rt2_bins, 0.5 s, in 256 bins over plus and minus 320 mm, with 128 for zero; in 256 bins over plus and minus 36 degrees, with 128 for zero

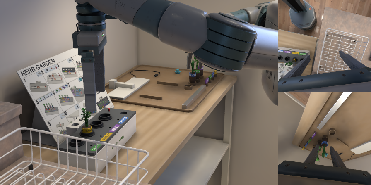R 330 -645 113, 9 -55 -83, 99 17 0, 48. L 624 398 332, 0 0 -100, 0 100 0, 128. Base. Camera 440 1409 697, 7 -94 -33, -100 -7 -2

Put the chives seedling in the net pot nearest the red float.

0 129 120 115 128 128 128 160 128 128 128 128 128 128 0 128 128 128
